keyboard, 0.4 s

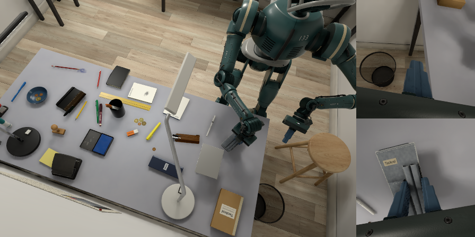R 370 1047 363, 1 100 1, 66 0 -75, 21. L 603 1013 356, -39 61 -69, -87 1 50, 0. Base. Camera 1111, 5 91 42, 100 -5 0

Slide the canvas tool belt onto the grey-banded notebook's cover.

R> d5 w8 q38 l1 x3
